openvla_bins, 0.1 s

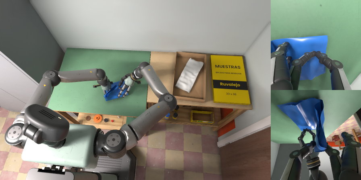R -111 -30 1364, -65 40 64, 13 89 -43, 0, tips 0 -8 146, 23 77 145, 0 9 149, -23 87 141. L -217 -22 1483, 3 20 98, -15 -97 20, 0, tips 0 7 144, 23 -79 145, 0 -5 146, -23 -78 145. Base. Camera 2150, -6 -43 -90

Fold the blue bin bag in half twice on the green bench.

128 128 128 128 128 128 0 128 128 128 128 128 128 128 128 128 128 128 128 129 121 126 129 128 128 0 128 128 128 128 128 128 128 128 128 128 128 128 128 128 128
